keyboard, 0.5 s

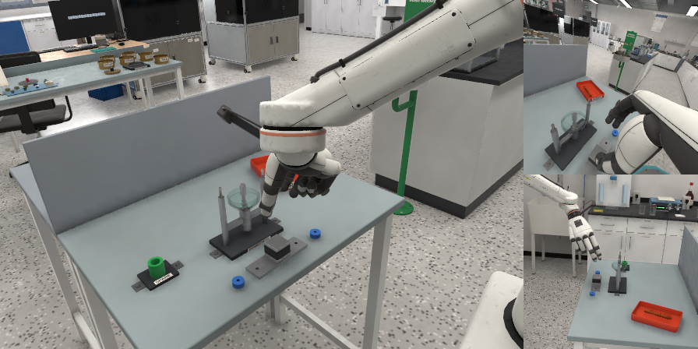R 14 412 676, -29 93 25, 55 -5 83, 66, tips 22 23 177, 34 110 178, 9 110 178, -14 58 93, -30 56 85. Base. Camera 574, -2 47 88, 100 5 0

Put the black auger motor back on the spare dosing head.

> f59 s1 i3 e13 j7 x1 ring 0 -1 1
